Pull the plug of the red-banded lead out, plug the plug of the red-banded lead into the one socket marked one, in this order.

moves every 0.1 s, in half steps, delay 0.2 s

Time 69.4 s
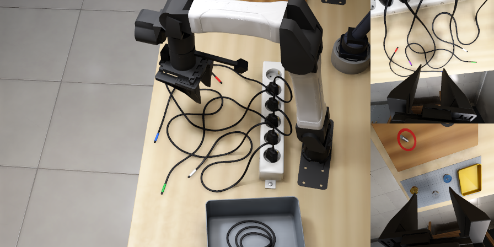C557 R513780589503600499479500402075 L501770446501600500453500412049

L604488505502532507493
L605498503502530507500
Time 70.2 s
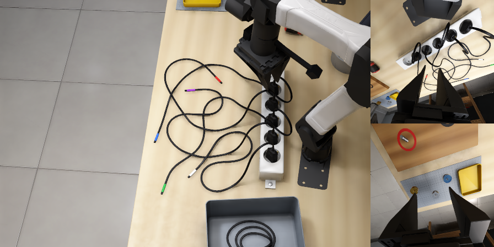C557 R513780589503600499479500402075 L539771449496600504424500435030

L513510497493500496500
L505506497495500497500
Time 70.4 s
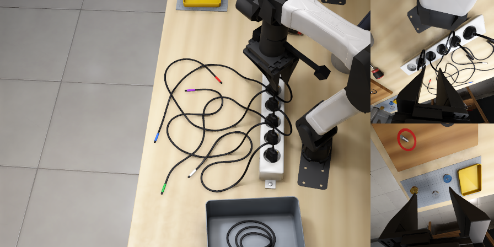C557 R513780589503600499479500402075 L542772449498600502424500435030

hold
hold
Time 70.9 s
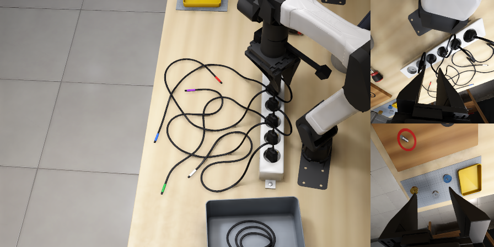C557 R513780589503600499479500402075 L542773449500600500424500435030

L501540496497500497500
L495550503497498497500
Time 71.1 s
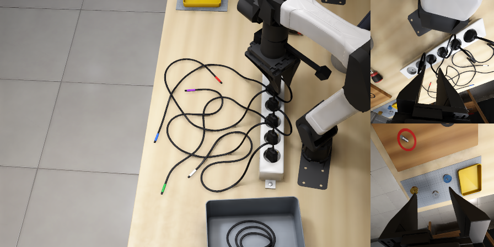C557 R513780589503600499479500402075 L542775449500600500424500435030

L492556508
L489556512499500498500
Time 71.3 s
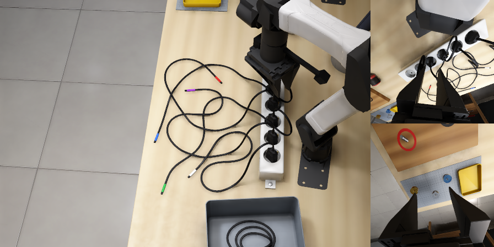C557 R513780589503600499479500402075 L542779449501600499424500435030

L488552513
L491548510
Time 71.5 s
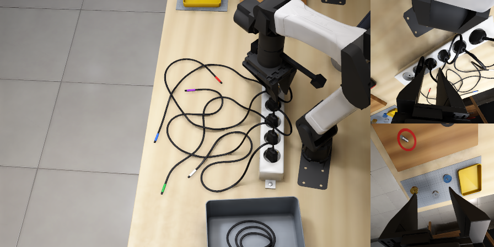C557 R513780589503600499479500402075 L541785450501600499424500435030

L494540507
L499530504501500498500
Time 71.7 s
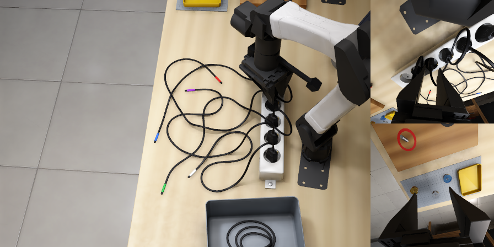C557 R513780589503600499479500402075 L540788451501600499424500435030

L499520504
L499514502
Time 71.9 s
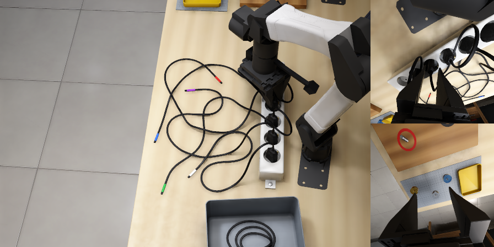C557 R513780589503600499479500402075 L539792452502600498424500435030

hold
hold
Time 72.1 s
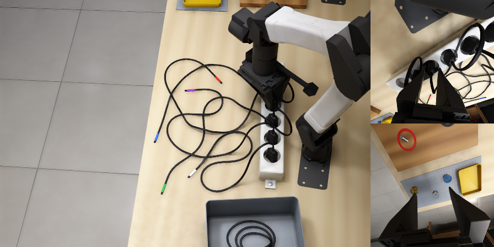C557 R513780589503600499479500402075 L539793452502600498424500435030

hold
L500502500501500498470
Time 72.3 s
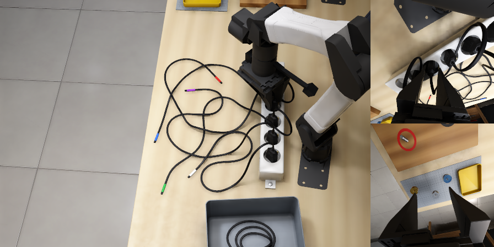C557 R513780589503600499479500402075 L539794452502600498424500435030

hold
hold
hold
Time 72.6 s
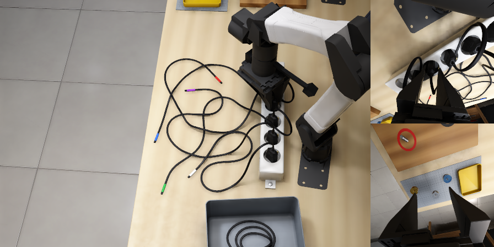C557 R513780589503600499479500402075 L539794452502600498424501435028

hold
hold
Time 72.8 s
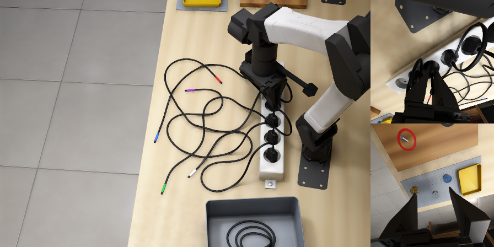C557 R513780589503600499479500402075 L540793452503600498424501435013

L499494502
L501488502
L499480502
L497470503
L499462504
L499456504
L499452502
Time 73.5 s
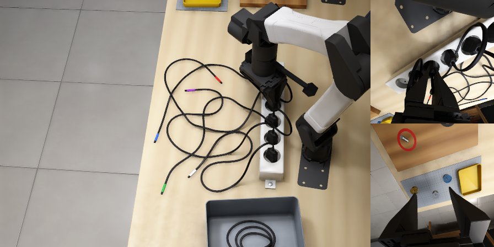C557 R513780589503600499479500402075 L540793452503600498424501435013

L499454502
L502448499
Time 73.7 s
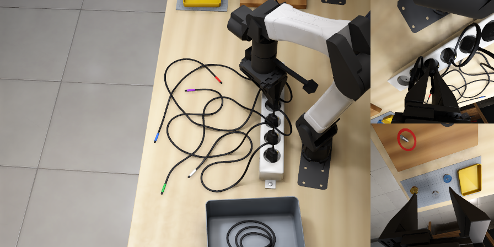C557 R513780589503600499479500402075 L539789452503600498424501435013

L505436497500500500500
L502418507509500506500
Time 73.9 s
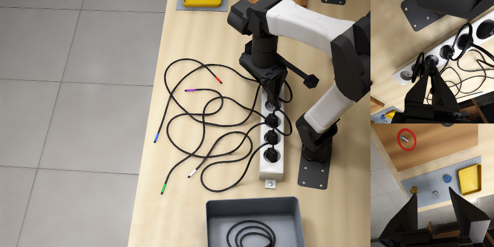C557 R513780589503600499479500402075 L539784453502600499424501435013

L499410520519500515500
L502420548519500513500
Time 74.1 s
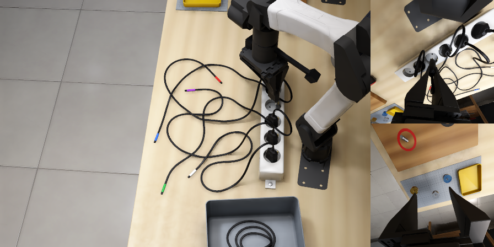C557 R513780589503600499479500402075 L539780452502600498424501435013

L508444570513500505500
L512476588499500496500
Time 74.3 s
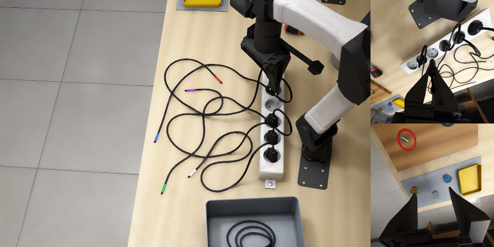C557 R513780589503600499479500402075 L539769455496600507424501435013

L514508588488500491500
L512546571482500489500
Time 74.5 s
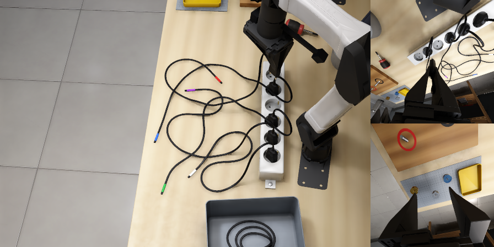C557 R513780589503600499479500402075 L539765461495599510424502435013

L511572544482500491500
L507578520
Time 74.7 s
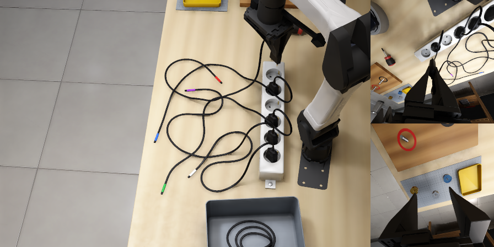C557 R513780589503600499479500402075 L541766472499600505424502435013

L502574509495500497500
L500562500
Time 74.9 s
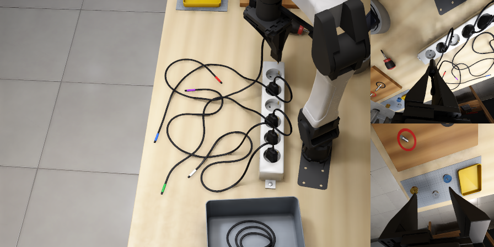C557 R513780589503600499479500402075 L542772475501600500424501435013

L501550498
L501534496
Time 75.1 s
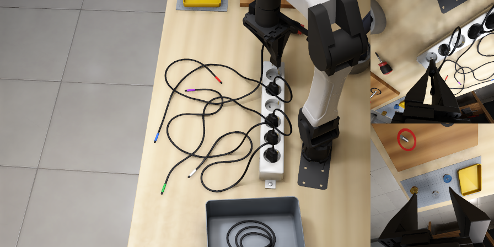C557 R513780589503600499479500402075 L542779476502600499424501435013

L501520498
hold
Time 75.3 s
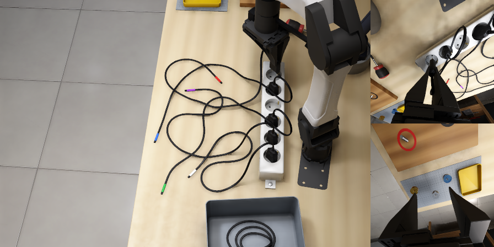C557 R513780589503600499479500402075 L542785476502600498424501435013

L499504498
hold
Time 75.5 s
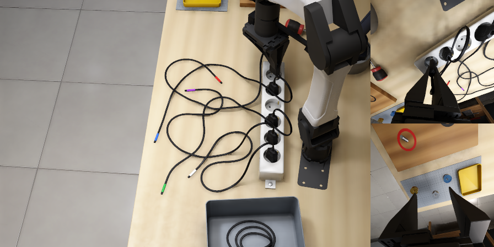C557 R513780589503600499479500402075 L542786476502600498424501435013

hold
L500506500
L498512501501500498500
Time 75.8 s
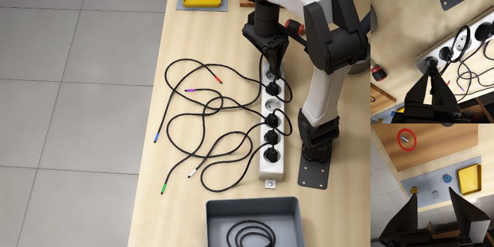C557 R513780589503600499479500402075 L542786476502600498424501435013

L496520501
L498526499
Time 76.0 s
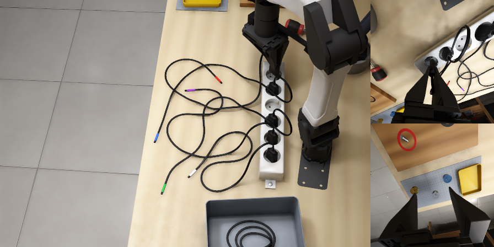C557 R513780589503600499479500402075 L542787476502600498424501435013

L500532500
L498536501
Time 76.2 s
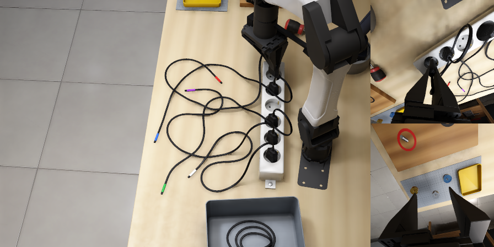C557 R513780589503600499479500402075 L541789476503600499424501435013

L496540501
L496548499
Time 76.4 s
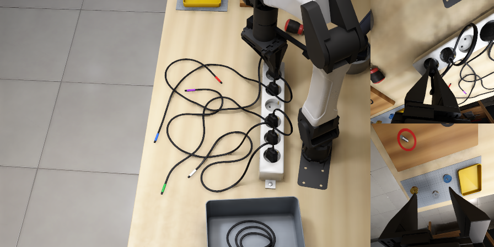C557 R513780589503600499479500402075 L542790476503600499424502435013

L494554498
L494564498
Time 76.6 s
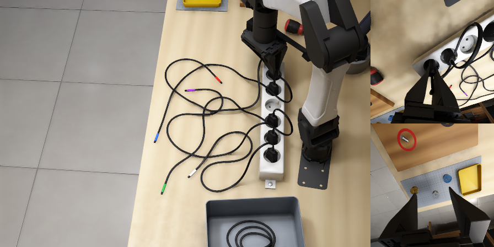C557 R513780589503600499479500402075 L541792476503600499424502435013

L494562498
hold
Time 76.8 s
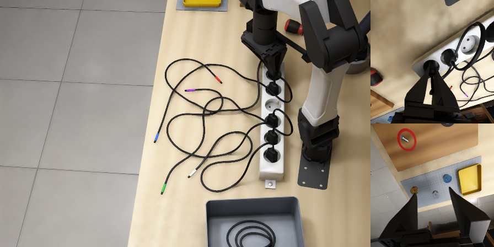C557 R513780589503600499479500402075 L541794476504600500424503435013

L495544497
L492522498
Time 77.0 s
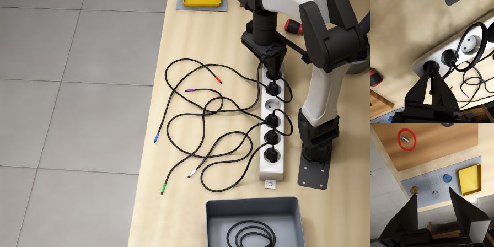C557 R513780589503600499479500402075 L542794476504600500424503435013

L495510497
L497500497
L496498499
hold
L494498500498500501500
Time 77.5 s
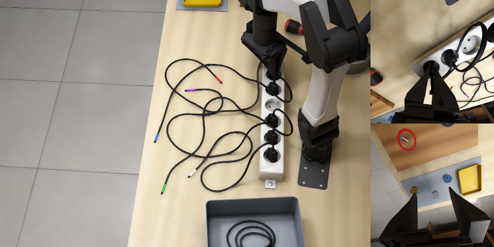C557 R513780589503600499479500402075 L542793476504600500424503435013

hold
L496500499498500501517
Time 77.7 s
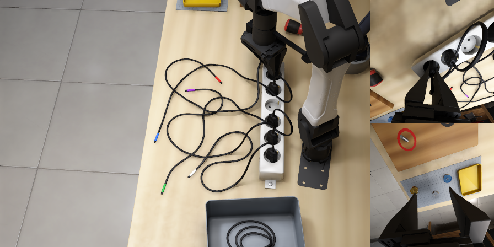C557 R513780589503600499479500402075 L542793476504600499424503435013

hold
L496500499
L496490501
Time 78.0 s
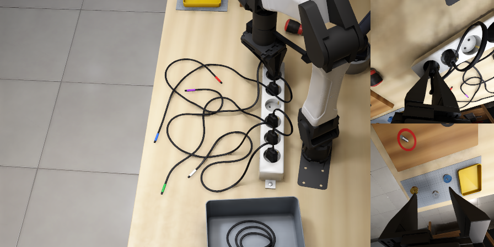C557 R513780589503600499479500402075 L542793476504600499424503435028

L496474501
L496454501499500502500
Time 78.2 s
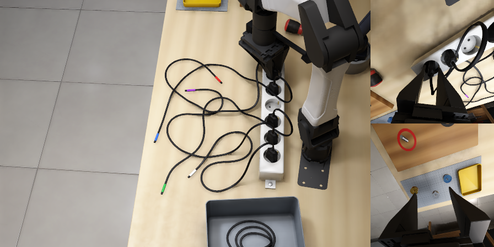C557 R513780589503600499479500402075 L542793476504600499424503435030

L498438499
L498422499
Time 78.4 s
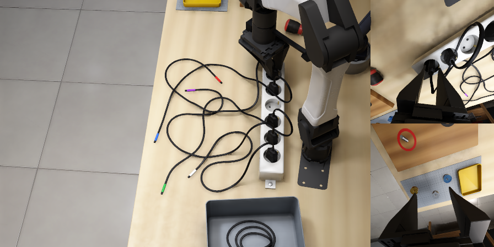C557 R513780589503600499479500402075 L541790476504600499424502435030

L499416498
L499422498
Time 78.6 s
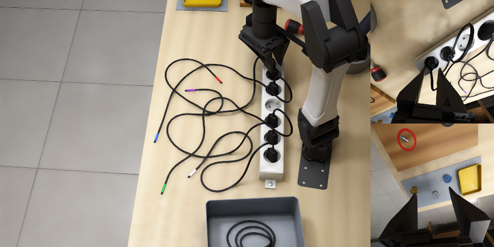C557 R513780589503600499479500402075 L541784476504600498424502435030

L499434498
L498450499503500503500
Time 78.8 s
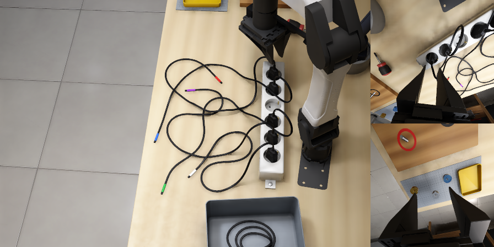C557 R513780589503600499479500402075 L541778476504600499424502435030

L499466502505500503500
hold
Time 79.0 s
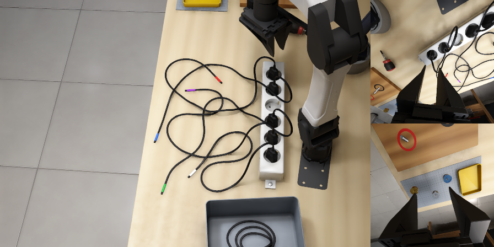C557 R513780589503600499479500402075 L541770476504600499424503435030

hold
L498496499
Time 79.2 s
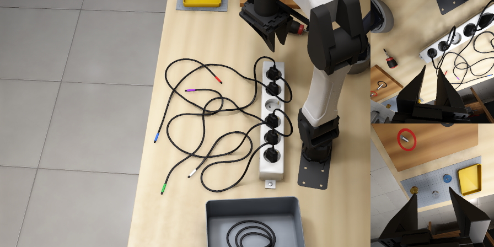C557 R513780589503600499479500402075 L541768476503600501424503435030

hold
hold
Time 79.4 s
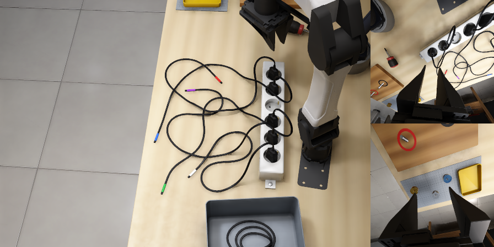C557 R513780589503600499479500402075 L541767476503600501424503435030

hold
hold
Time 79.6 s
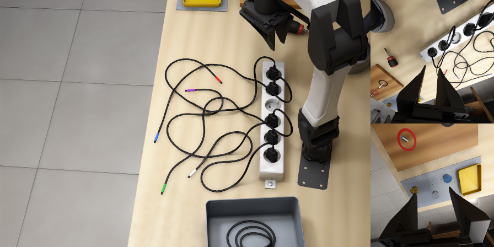C557 R513780589503600499479500402075 L541767476503600501424503435030

hold
hold
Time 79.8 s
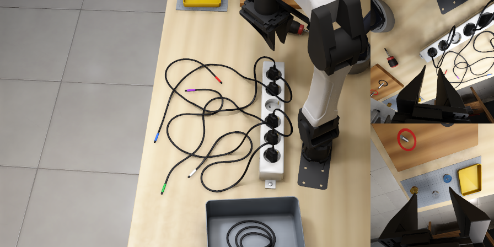C557 R513780589503600499479500402075 L541767476503600501424503435030

hold
hold
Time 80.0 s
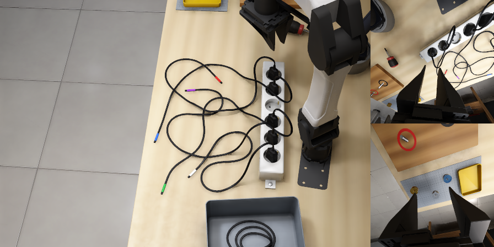C557 R513780589503600499479500402075 L541767476503600501424503435030

done
